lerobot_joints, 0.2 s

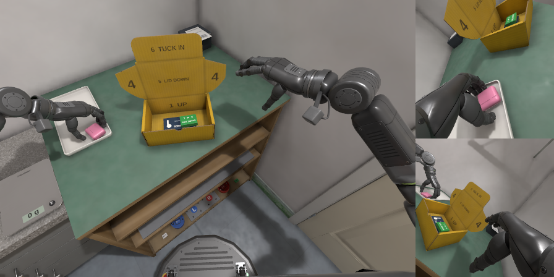R joints 33 48 -22 120 68 -48 -4, 492 -151 1016, 40 41 -82, 57 59 57, 96, tips 15 -12 123, 21 106 124, 4 106 125, -12 107 122, -28 104 102. L joints 43 66 -44 90 89 -56 -29, 495 359 860, -1 0 -100, -76 65 1, 57, tips 15 -11 124, 21 -83 126, 4 -83 126, -13 -83 122, -28 -85 109. Torso joints 285. Base. Head -2 52. Camera 89 -15 1366, 58 -1 -82, -4 -100 -1
{"right_j1.pos": 33.3, "right_j2.pos": 47.8, "right_j3.pos": -22.3, "right_j4.pos": 119.8, "right_j5.pos": 68.0, "right_j6.pos": -47.6, "right_j7.pos": -4.3, "right_grip.pos": 100, "right_thumb_x.pos": 14.8, "right_thumb_y.pos": -12.0, "right_thumb_z.pos": 123.0, "right_index_x.pos": 20.9, "right_index_y.pos": 106.1, "right_index_z.pos": 124.1, "right_middle_x.pos": 4.0, "right_middle_y.pos": 106.3, "right_middle_z.pos": 125.4, "right_ring_x.pos": -12.3, "right_ring_y.pos": 106.7, "right_ring_z.pos": 121.7, "right_little_x.pos": -28.4, "right_little_y.pos": 104.5, "right_little_z.pos": 102.2, "left_j1.pos": 43.4, "left_j2.pos": 65.6, "left_j3.pos": -43.9, "left_j4.pos": 89.9, "left_j5.pos": 89.3, "left_j6.pos": -56.3, "left_j7.pos": -29.4, "left_grip.pos": 59, "left_thumb_x.pos": 14.9, "left_thumb_y.pos": -10.7, "left_thumb_z.pos": 124.4, "left_index_x.pos": 21.0, "left_index_y.pos": -83.1, "left_index_z.pos": 125.6, "left_middle_x.pos": 3.5, "left_middle_y.pos": -82.6, "left_middle_z.pos": 125.6, "left_ring_x.pos": -12.9, "left_ring_y.pos": -83.2, "left_ring_z.pos": 121.7, "left_little_x.pos": -27.8, "left_little_y.pos": -85.4, "left_little_z.pos": 108.8, "t1.pos": 284.5, "forward.pos": 0.0, "left.pos": 0.0, "turn_left.pos": 0.0, "pan.pos": -2.0, "tilt.pos": 52.1}

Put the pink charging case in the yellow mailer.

{"right_j1.pos": 33.3, "right_j2.pos": 47.8, "right_j3.pos": -22.3, "right_j4.pos": 119.8, "right_j5.pos": 68.0, "right_j6.pos": -47.6, "right_j7.pos": -4.3, "right_grip.pos": 100, "right_thumb_x.pos": 14.9, "right_thumb_y.pos": -11.8, "right_thumb_z.pos": 123.4, "right_index_x.pos": 20.9, "right_index_y.pos": 106.1, "right_index_z.pos": 124.2, "right_middle_x.pos": 3.9, "right_middle_y.pos": 106.8, "right_middle_z.pos": 125.1, "right_ring_x.pos": -12.3, "right_ring_y.pos": 107.4, "right_ring_z.pos": 121.2, "right_little_x.pos": -28.3, "right_little_y.pos": 103.9, "right_little_z.pos": 102.8, "left_j1.pos": 43.2, "left_j2.pos": 65.7, "left_j3.pos": -43.9, "left_j4.pos": 90.1, "left_j5.pos": 89.3, "left_j6.pos": -56.1, "left_j7.pos": -29.2, "left_grip.pos": 60, "left_thumb_x.pos": 14.7, "left_thumb_y.pos": -10.5, "left_thumb_z.pos": 124.6, "left_index_x.pos": 21.0, "left_index_y.pos": -82.6, "left_index_z.pos": 125.7, "left_middle_x.pos": 3.5, "left_middle_y.pos": -82.8, "left_middle_z.pos": 125.7, "left_ring_x.pos": -12.9, "left_ring_y.pos": -82.7, "left_ring_z.pos": 121.7, "left_little_x.pos": -27.8, "left_little_y.pos": -85.5, "left_little_z.pos": 108.8, "t1.pos": 284.5, "forward.pos": 0.0, "left.pos": 0.0, "turn_left.pos": 0.0, "pan.pos": -2.1, "tilt.pos": 52.1}
